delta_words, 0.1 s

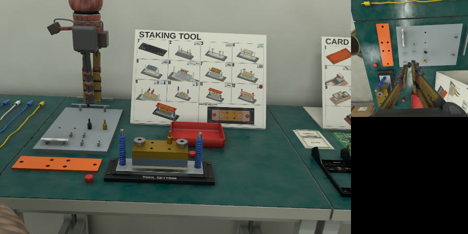R -203 305 843, 0 100 0, 0 0 100, 11. Camera 1246, 2 39 92, 100 -4 0

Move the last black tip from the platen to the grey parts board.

R left 33 down 23 away 39 tipaway 1 close 2
